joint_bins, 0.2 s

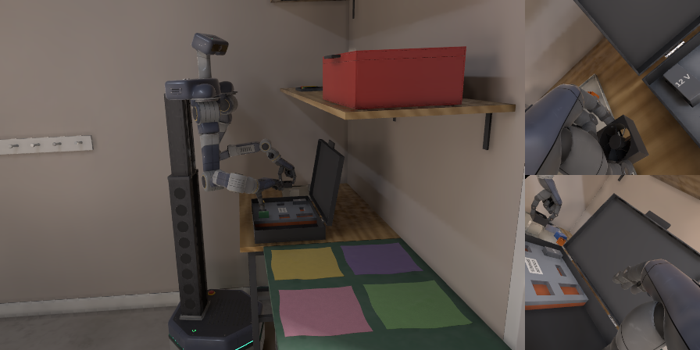R joints 57 9 1 89 70 -115 -92, 354 -302 203, 29 44 -85, 47 70 53, 96, tips 15 -12 123, 21 106 124, 4 106 125, -13 107 122, -28 104 102. L joints -5 -15 9 112 0 -60 3, 394 226 125, 0 0 -100, -100 -10 0, 29, tips 15 -16 124, 15 -76 125, 6 -45 63, -10 -43 56, -22 -42 51. Torso joints 740. Base. Camera 544 -1938 721, -13 96 -25, 99 12 -4

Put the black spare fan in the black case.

128 128 128 128 128 128 128 255 128 128 128 128 128 128 128 128 128 128 128 128 128 128 128 121 126 105 130 100 126 164 38 128 128 128 128 128 128 128 128 128 128 128 128 128 128 128 128 128 128 128
